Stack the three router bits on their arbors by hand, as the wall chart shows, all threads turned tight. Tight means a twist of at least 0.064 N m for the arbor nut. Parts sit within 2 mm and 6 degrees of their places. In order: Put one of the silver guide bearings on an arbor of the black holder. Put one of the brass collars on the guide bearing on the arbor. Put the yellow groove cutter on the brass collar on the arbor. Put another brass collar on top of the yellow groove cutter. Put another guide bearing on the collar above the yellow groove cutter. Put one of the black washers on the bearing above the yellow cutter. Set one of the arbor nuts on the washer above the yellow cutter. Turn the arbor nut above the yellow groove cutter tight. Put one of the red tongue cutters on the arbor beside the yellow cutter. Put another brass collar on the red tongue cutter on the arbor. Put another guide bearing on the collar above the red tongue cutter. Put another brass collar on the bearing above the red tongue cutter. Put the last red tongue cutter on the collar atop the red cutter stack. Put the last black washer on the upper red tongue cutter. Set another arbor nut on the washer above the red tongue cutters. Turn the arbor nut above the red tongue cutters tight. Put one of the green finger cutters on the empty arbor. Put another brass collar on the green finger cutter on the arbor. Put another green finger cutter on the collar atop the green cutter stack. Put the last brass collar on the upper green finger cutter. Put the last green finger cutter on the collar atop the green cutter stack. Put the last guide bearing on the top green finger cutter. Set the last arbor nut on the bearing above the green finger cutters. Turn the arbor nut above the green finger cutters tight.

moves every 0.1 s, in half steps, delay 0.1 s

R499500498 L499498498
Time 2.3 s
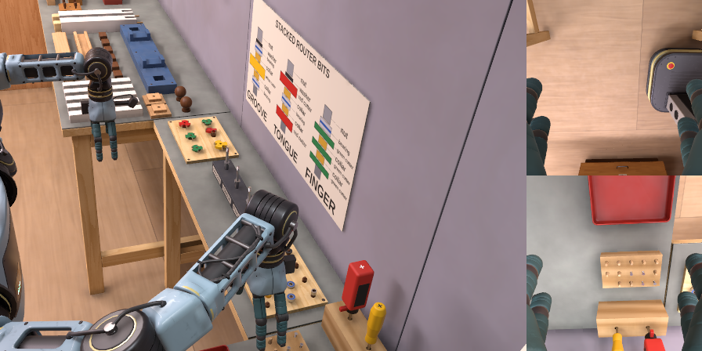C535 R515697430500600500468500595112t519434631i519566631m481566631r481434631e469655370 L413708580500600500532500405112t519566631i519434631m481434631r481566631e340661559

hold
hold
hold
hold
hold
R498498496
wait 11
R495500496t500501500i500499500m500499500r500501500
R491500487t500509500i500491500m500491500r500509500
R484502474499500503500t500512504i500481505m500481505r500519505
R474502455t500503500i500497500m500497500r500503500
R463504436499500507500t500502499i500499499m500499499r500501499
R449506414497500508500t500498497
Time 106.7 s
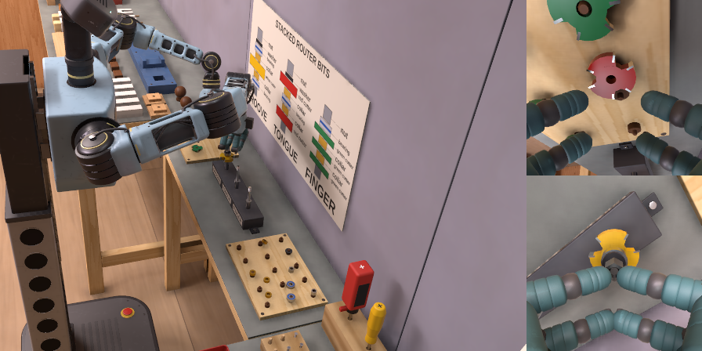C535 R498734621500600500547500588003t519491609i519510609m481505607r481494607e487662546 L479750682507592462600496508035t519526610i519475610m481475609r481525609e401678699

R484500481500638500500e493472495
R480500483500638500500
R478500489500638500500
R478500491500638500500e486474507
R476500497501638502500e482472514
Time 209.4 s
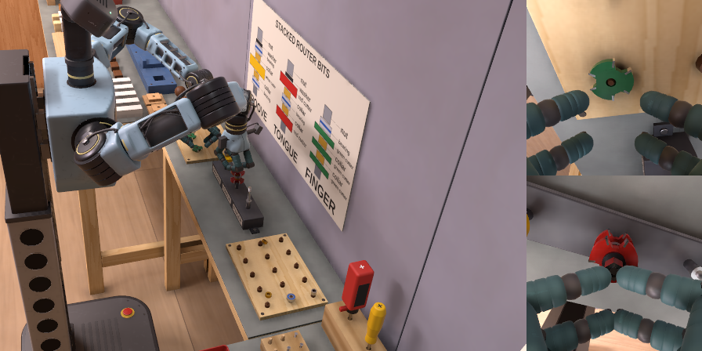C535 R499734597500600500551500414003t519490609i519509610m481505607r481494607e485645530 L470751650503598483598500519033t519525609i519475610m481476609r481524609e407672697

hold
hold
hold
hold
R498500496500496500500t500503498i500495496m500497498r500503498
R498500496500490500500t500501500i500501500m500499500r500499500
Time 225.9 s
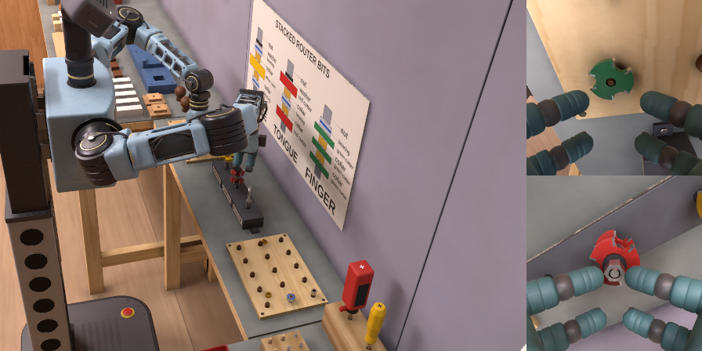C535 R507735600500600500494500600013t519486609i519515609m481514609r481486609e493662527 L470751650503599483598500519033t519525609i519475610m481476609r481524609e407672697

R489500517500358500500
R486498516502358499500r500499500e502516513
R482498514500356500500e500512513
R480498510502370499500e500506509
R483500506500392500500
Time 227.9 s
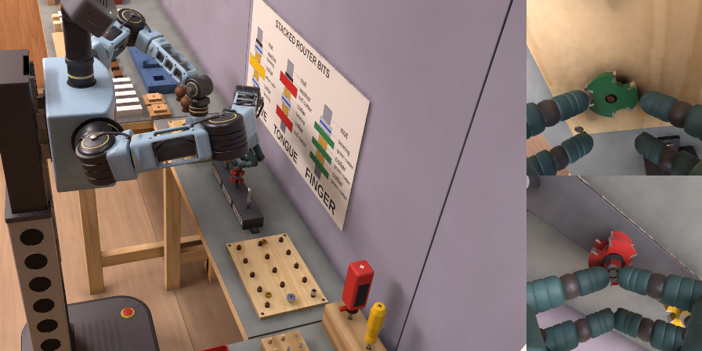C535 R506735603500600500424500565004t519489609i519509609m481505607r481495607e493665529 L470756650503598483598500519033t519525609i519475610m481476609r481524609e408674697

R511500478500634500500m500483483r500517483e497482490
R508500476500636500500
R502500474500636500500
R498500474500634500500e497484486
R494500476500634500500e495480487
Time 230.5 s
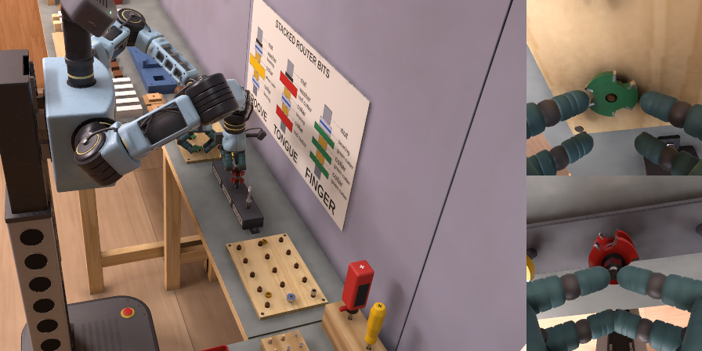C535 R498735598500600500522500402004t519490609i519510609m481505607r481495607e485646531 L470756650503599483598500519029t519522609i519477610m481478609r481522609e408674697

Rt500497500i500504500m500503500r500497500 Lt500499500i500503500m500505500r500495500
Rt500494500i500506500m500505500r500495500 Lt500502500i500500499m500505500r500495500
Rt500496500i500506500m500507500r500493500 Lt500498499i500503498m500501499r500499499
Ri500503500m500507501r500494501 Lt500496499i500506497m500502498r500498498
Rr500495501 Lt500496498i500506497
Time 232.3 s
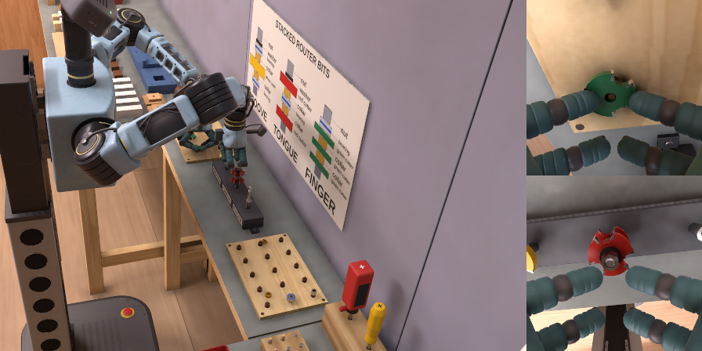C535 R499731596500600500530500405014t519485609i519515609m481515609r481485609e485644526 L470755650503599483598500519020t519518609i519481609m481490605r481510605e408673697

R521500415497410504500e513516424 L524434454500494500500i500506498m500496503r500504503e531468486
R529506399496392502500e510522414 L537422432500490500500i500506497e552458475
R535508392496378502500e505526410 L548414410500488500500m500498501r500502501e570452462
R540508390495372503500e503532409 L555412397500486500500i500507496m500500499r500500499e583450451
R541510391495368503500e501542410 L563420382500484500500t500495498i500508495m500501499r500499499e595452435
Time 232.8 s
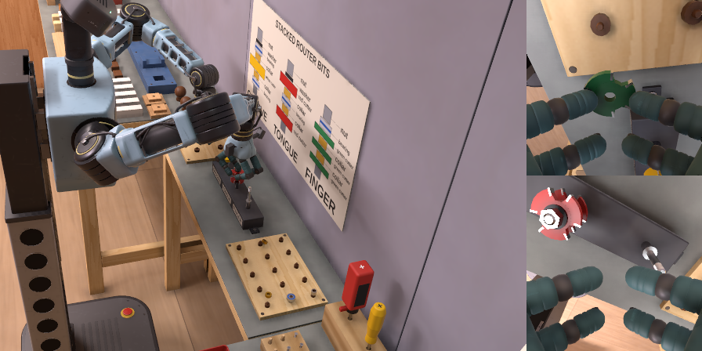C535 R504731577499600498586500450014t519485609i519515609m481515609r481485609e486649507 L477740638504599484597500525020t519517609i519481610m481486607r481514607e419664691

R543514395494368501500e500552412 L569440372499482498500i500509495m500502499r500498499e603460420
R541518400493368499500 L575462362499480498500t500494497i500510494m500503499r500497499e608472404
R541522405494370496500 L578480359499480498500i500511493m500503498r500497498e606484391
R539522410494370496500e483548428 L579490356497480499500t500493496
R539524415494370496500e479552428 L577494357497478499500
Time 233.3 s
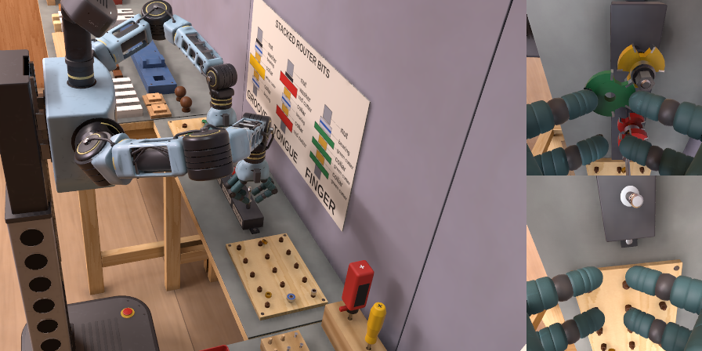C535 R514734556503600495590499543014t519485609i519515609m481515609r481485609e484659488 L493729610506599485593500538020t519517609i519481610m481489605r481511605e441658670

R534524417495370496500e472550429 L576496360499478498500
R530526419495370494500e466540434 L574496365499480498500
R528524423496370493500e459542433 L567496378498482496500
R522524425496368493500e456546437 L559498396498484496500
R520524425499368494500 L545506421498488496500
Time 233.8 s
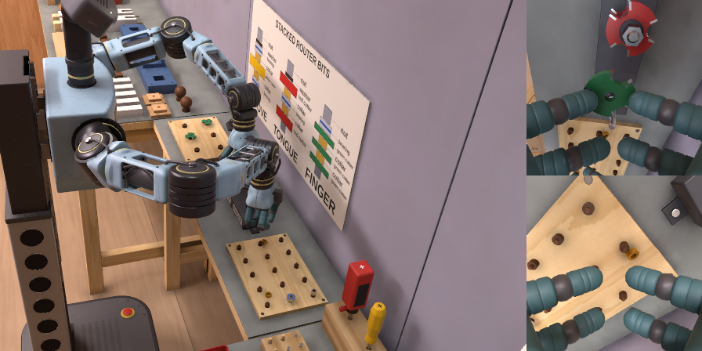C535 R522740538510599499516499599014t519485609i519515609m481515609r481485609e476669473 L509729581507599486586501551020t519517609i519481610m481490605r481510605e454662642

R515522425499370494500 L530516449498492496500
R512524422501370493500 L518520473
R507524422502370495500
R504522421502370495500
R501522419503372496500
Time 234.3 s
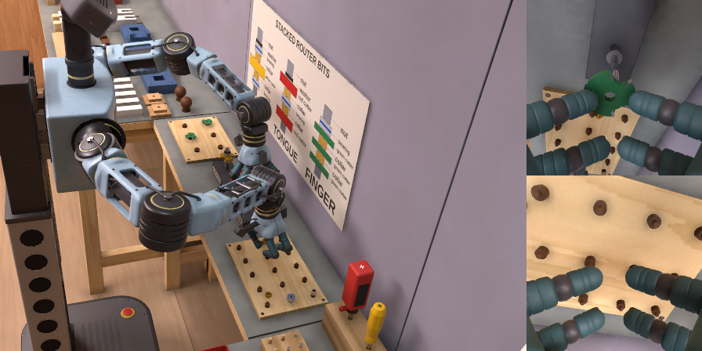C535 R525745521509599511428499569014t519485609i519515609m481515609r481485609e465677462 L515731571509599485584501555020t519517609i519481610m481490605r481510605e456665634

R501520423503382496500
R497520429503396496500
R498520445501418497500
R498524461502442499500
R499522476500466500500
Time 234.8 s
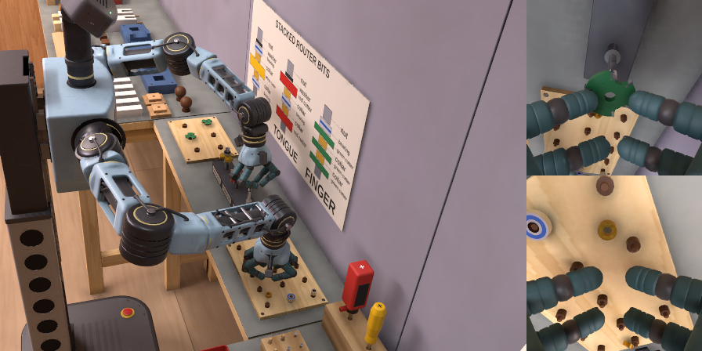C535 R525750506500598517400500499014t519485609i519515609m481515609r481485609e460680459 L515731572509598485584500555020t519517609i519481610m481490605r481510605e456665634

R496514488500484500500
R498504496499494498500
hold
hold
hold
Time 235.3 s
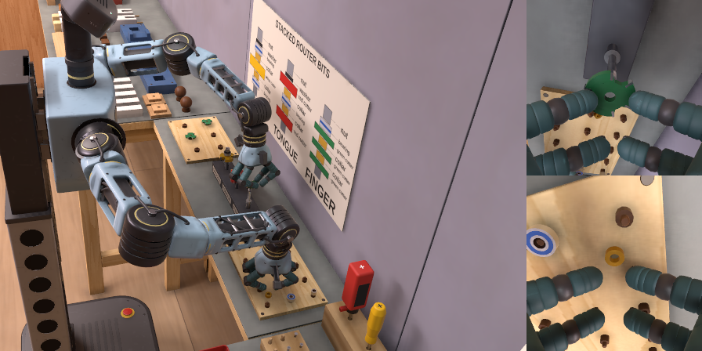C535 R525753504498598517401500488014t519485609i519515609m481515609r481485609e460680459 L515731572509598485584500555020t519517609i519481610m481490605r481510605e456665634

hold
R497498504 L495498503
R496498505
L496498505
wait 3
L497508504506498504500
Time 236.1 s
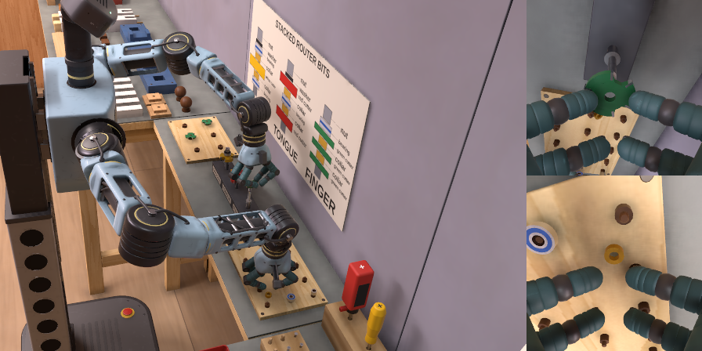C535 R525753504498598517401500488014t519485609i519515609m481515609r481485609e460680459 L515731572509598485584500555020t519517609i519481610m481490605r481510605e456665634

L497516504513500507500
L496520502512510505500
L495518498506522504500
L493514499503526501500
R497496504 L493510499500526500500
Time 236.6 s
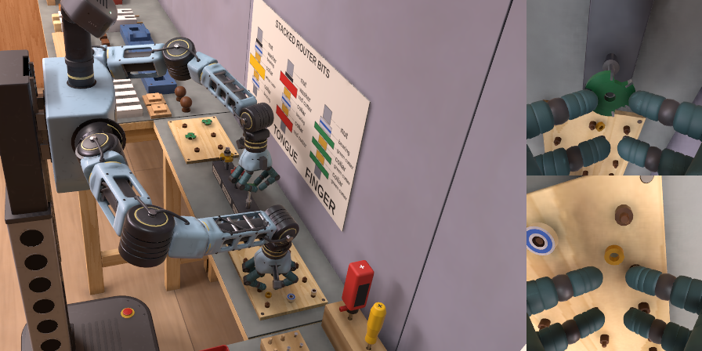C535 R525753504498598517401500488014t519485609i519515609m481515609r481485609e460680459 L514735572505599491589500545020t519517609i519481610m481490605r481510605e457668630

L496506500500518500500
hold
hold
L496498502
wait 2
L494502501500516500500
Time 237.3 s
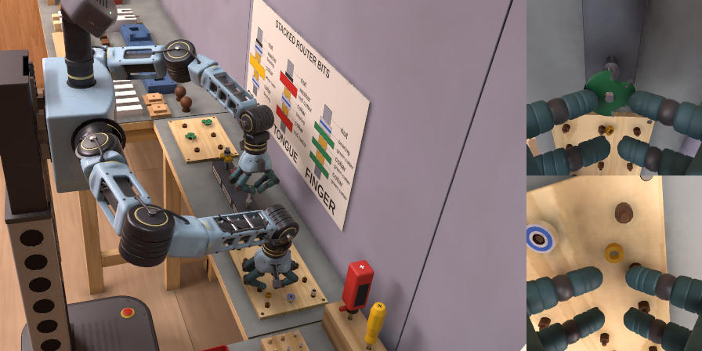C535 R525753505498598517401500488014t519485609i519515609m481515609r481485609e460680459 L514736572504599490592500540020t519517609i519481610m481490605r481510605e457669630

L493506499500532500500
L488510499500554500500
L487512497499568498500
L486512498500570500500
L487512500500562500500
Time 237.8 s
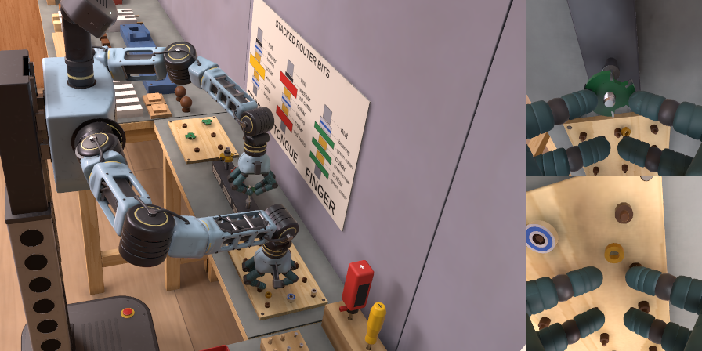C535 R525753504498598517401500488014t519485609i519515609m481515609r481485609e460680459 L513738571501599489600500509020t519517609i519481610m481490605r481510605e458671630

L489512501500542500500
hold
hold
hold
hold
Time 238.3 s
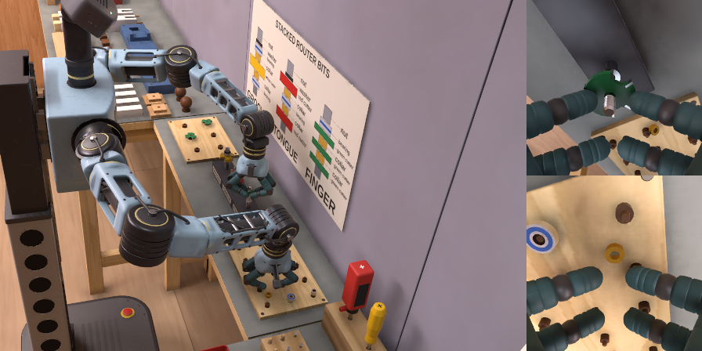C535 R525753504498598517401500488014t519485609i519515609m481515609r481485609e460680459 L512739571498599489599500485020t519517609i519481610m481490605r481510605e458673630

R498512501 L496514502500506500500
R498522501 L495528503500512500500
R496528502 L494536501500516500500
R496524502 L494532501500516500500
L495520503
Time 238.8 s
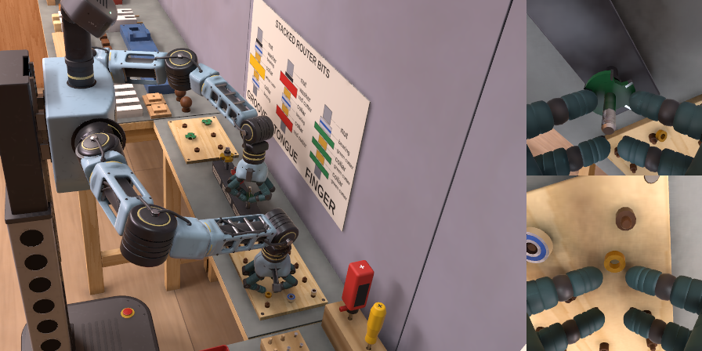C535 R525757505498598517401500488014t519485609i519515609m481515609r481485609e461681460 L511745571497599490597500478020t519517609i519481610m481490605r481510605e458675630

hold
L496502502
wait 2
R498500501t500505500i500495500m500495500r500505500 Lt500495497i500509495
Lt500498499i500503498
Rt500505500i500495500r500505500 L496498502t500501500i500499500m500499500r500501500
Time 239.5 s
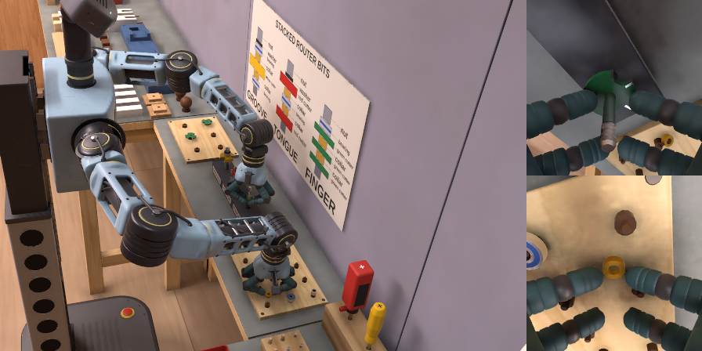C535 R525758505498598517401500488010t519487609i519514609m481513609r481487609e462681460 L511746571497599490597500476020t519517609i519481610m481490605r481510605e458676629

Rt500499500i500500499m500495500r500505500 Lt500503500i500496500m500497500r500503500
Rt500499500m500495500r500505500 Lt500506500i500494500m500494500r500506500
Ri500501500r500505500 Lt500507500m500490503r500510503
Ri500499500m500501500r500500499 Lt500504499i500498499m500491503r500509503
Rt500502499i500497499m500499499r500502498 Lm500493503r500507503
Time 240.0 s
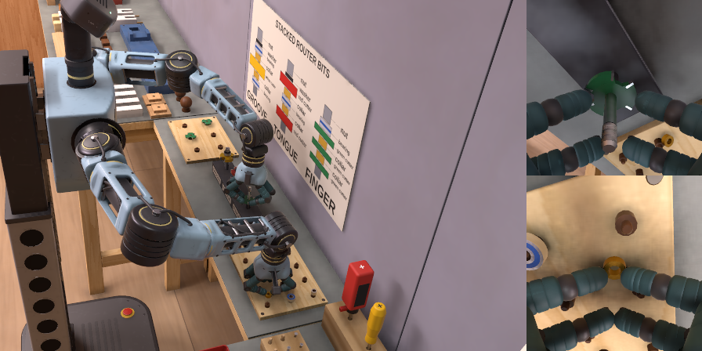C535 R525758505498598517401500488008t519488609i519512609m481507609r481493609e462681460 L511746571497599490597500476032t519524609i519476610m481483606r481517606e458676629

Ri500496498m500498497r500502497 Lt500499500m500495502r500505502
R498498501i500497499m500498498r500502498
Ri500497499 Lm500498501r500502501
Rt500502499
hold
Rm500498499
hold
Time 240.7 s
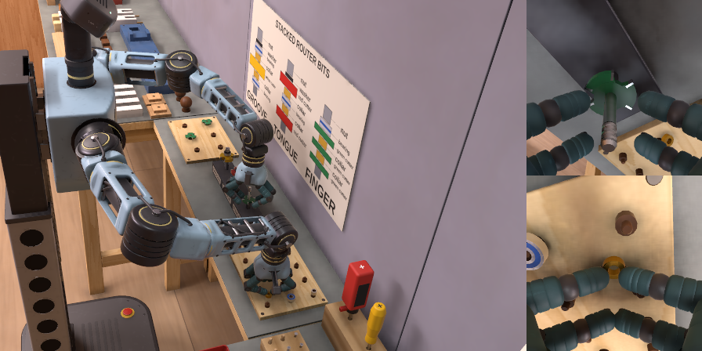C535 R525758505498598517401500488006t519489608i519511609m481507608r481493608e462681460 L511746571497599490597500476031t519523609i519476609m481477609r481523609e458676629

R496494502 L498492501
R496488502 L496478502
R496474506 L496458502
R496460513500504500500 L496436502
R492454533500508500500 L495428507
R490456559500516500500 L489432514500498500500
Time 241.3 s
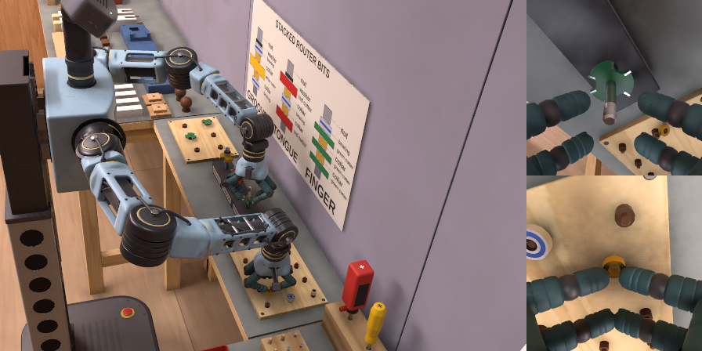C535 R525753506498598517401500490005t519489608i519511609m481507608r481493608e461680459 L511738571497599490597500476031t519523609i519476609m481477609r481523609e458671631

R487462588500522500500 L481448532498494501500
R484462614500530500500 L472470555498488501500
R481460629500534500500e551474537 L461486581498482501500
R477456640500536500500i500496497m500498499r500502499e560468548 L449496603498476501500
R477454642500538500500t500502499m500497498r500503498e567462560 L439500621498472501500
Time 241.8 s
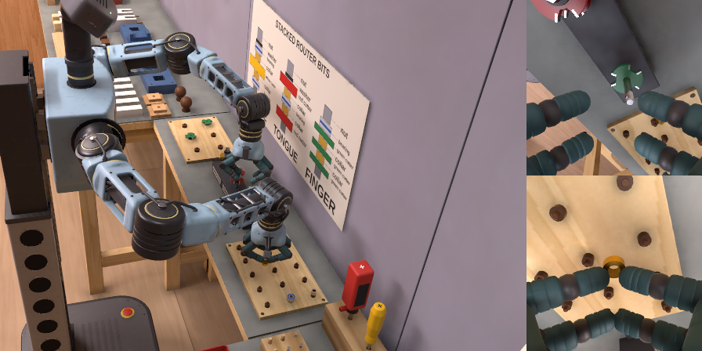C535 R522744530502599517401501511005t519489608i519511609m481507608r481493608e469676465 L505730584499599489599500485031t519523609i519476609m481477609r481523609e455665647

R477456642503538501500t500503499i500495496e567458569 L433500631496470502500
R477456642503538501500i500494496m500496498r500504498 L429500638496468502500
R476456641503538501500t500504498i500494495m500496497r500504497 L428502640496468502500e416484624
R477456635502538499500 L428504640499468503500
R478460628502536499500i500493496m500495497r500505497 L428510640499468503500
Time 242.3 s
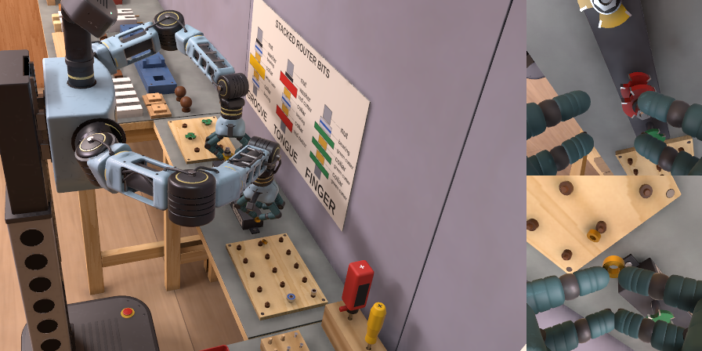C535 R518736557506599516407500536005t519489609i519511608m481506607r481494608e483667482 L493730609502599486600499506031t519523609i519476609m481477609r481523609e438660675

R482466613502532499500 L428520640499468503500
R483472594502526499500 L430532639498468501500
R487484572502520499500 L431542637498470501500
R492500549502512499500i500495496m500497498r500504498e513488547 L434550633498470501500
R494510528503508501500t500503498i500497497m500498499r500502499e508496529 L434554629498470501500
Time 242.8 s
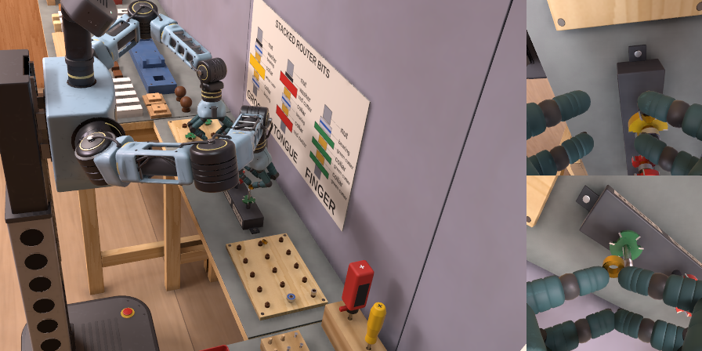C535 R515730578510599514416501555005t519489609i519510609m481506608r481494608e490663498 L478736639506599485596499529031t519523609i519476609m481477609r481523609e413666694

Ri500497498m500499499r500501499 L436554625499470503500
R496504502m500499499 L440552614501472502500
Rt500502499 L448546601501476502500
L459542577500482500500
L472538555500488500500
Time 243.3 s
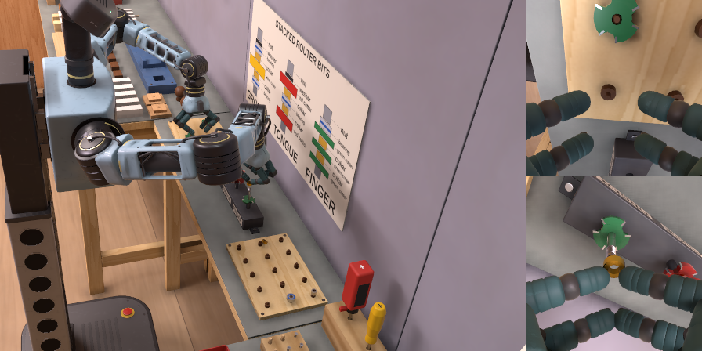C535 R514731581510598515418500557005t519489609i519511609m481507608r481494608e490663500 L466746663508598484588500547031t519523609i519476609m481477609r481523609e391676700

L482532532
L491518514503496501500
hold
L498500501
hold
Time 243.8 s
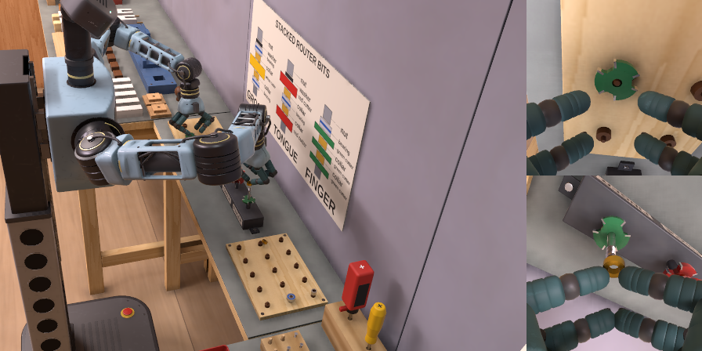C535 R514732581510598515418500557005t519489609i519511609m481507608r481494608e490663500 L464751669509598485586500551031t519523609i519476609m481477609r481523609e388678700

hold
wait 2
R500500496 L500498496
hold
R500500496 L500498496
hold
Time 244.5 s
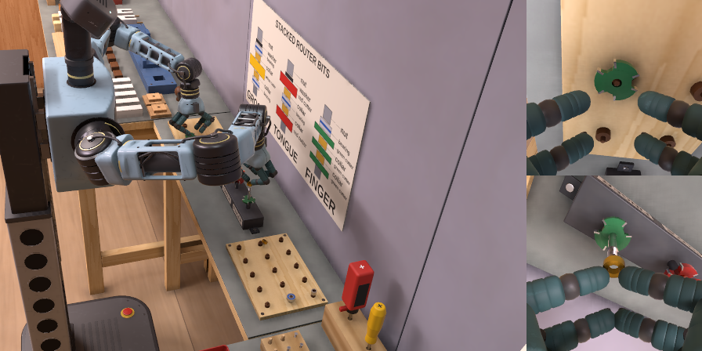C535 R514732581510598515418500557005t519489609i519511609m481507608r481494608e490663500 L464751669509598485586500551031t519523609i519476609m481477609r481523609e388678700

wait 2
R499502498501500493500
R502504499505502488500
R501508497505510488500
R503512496504520494500
R502512495501526497500
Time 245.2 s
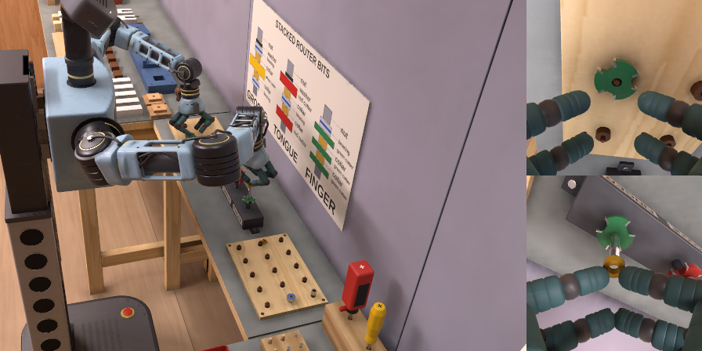C535 R515733581516597516419503559005t519489609i519511609m481507608r481494608e490663499 L464751669509598485586500551031t519523609i519476609m481477609r481523609e388678700

R502512495500526500500 L499500498
R501506497500518500500
hold
R499500498
hold
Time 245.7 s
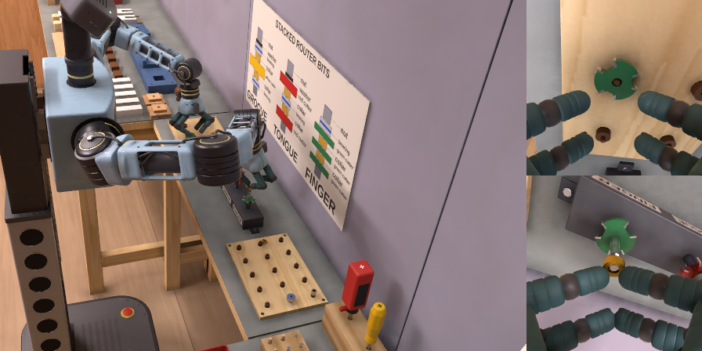C535 R516734580518597514428503570005t519489609i519511609m481507608r481494608e490663499 L464751669509598485586500551031t519523609i519476609m481477609r481523609e388678700

hold
R500504496500516500500
R504508494502532499500
R504512491500554500500e503492519
R505512488500568500500
